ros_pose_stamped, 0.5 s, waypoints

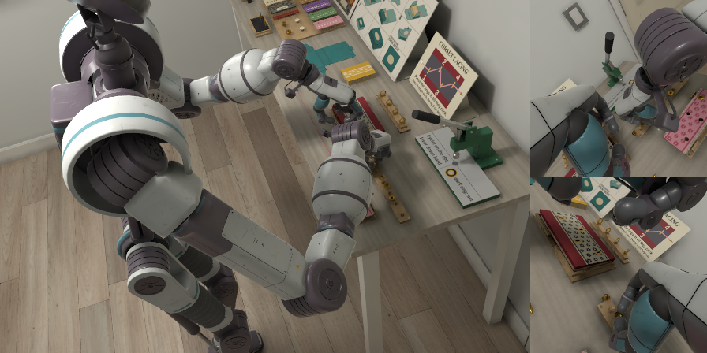R 614 91 15, 1 0 -100, 87 50 1, 0, tips 24 42 133, 27 72 135, 9 54 85. L 540 167 156, 1 -1 -100, -94 35 -1, 11, tips 25 -36 133, 26 -80 135, 8 -54 93. Base. Camera 189 -1028 1293, 6 69 -72, 95 -26 -17
right_pose: {position: {x: 0.6142, y: 0.0913, z: 0.0148}, orientation: {x: 0.502, y: 0.865, z: 0.002, w: 0.004}}
right_gripper: {position: 0.0004}
right_thumb: {thumb_x: 0.0241, thumb_y: 0.0423, thumb_z: 0.1328}
right_index: {index_x: 0.0270, index_y: 0.0717, index_z: 0.1350}
right_middle: {middle_x: 0.0087, middle_y: 0.0545, middle_z: 0.0850}
left_pose: {position: {x: 0.5402, y: 0.1670, z: 0.1557}, orientation: {x: -0.570, y: 0.821, z: -0.004, w: 0.000}}
left_gripper: {position: 0.0108}
left_thumb: {thumb_x: 0.0246, thumb_y: -0.0360, thumb_z: 0.1330}
left_index: {index_x: 0.0264, index_y: -0.0803, index_z: 0.1348}
left_middle: {middle_x: 0.0082, middle_y: -0.0542, middle_z: 0.0931}
base: {forward: 0.0000, left: 0.0000, turn_left: 0.000}

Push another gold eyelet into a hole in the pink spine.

right_pose: {position: {x: 0.5615, y: 0.0693, z: 0.0448}, orientation: {x: 0.502, y: 0.865, z: 0.002, w: 0.004}}
right_gripper: {position: 0.0009}
right_thumb: {thumb_x: 0.0241, thumb_y: 0.0450, thumb_z: 0.1320}
right_index: {index_x: 0.0280, index_y: 0.0689, index_z: 0.1339}
right_middle: {middle_x: 0.0087, middle_y: 0.0545, middle_z: 0.0842}
left_pose: {position: {x: 0.5403, y: 0.1674, z: 0.1563}, orientation: {x: -0.570, y: 0.821, z: -0.004, w: 0.001}}
left_gripper: {position: 0.0105}
left_thumb: {thumb_x: 0.0245, thumb_y: -0.0360, thumb_z: 0.1323}
left_index: {index_x: 0.0264, index_y: -0.0804, index_z: 0.1348}
left_middle: {middle_x: 0.0082, middle_y: -0.0543, middle_z: 0.0925}
base: {forward: -0.0004, left: -0.0001, turn_left: -0.001}
